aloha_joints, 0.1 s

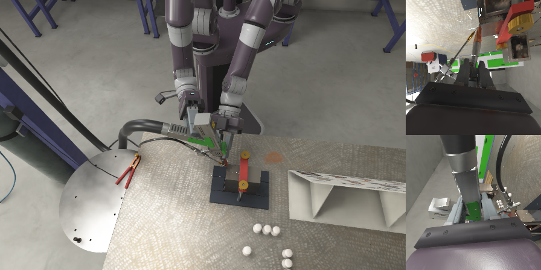R joints 42 6 50 119 -24 -79 -104, 439 -411 325, 94 -31 -12, -19 -22 -96, 38. L joints -55 54 15 69 41 -18 -49, 489 -342 224, 64 -55 -54, 75 62 25, 21. Torso joints 679. Base. Camera 804 -541 953, -48 21 -85, 45 89 -3
[-0.958, 0.936, 0.263, 1.199, 0.719, -0.316, -0.864, 0.23, 0.727, 0.102, 0.876, 2.079, -0.410, -1.377, -1.807, 0.40, 0.679, 0.000, 0.000, 0.000]

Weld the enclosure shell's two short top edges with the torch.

[-0.956, 0.954, 0.248, 1.185, 0.734, -0.307, -0.882, 0.00, 0.722, 0.110, 0.874, 2.068, -0.414, -1.372, -1.817, 0.30, 0.679, 0.000, 0.000, 0.000]
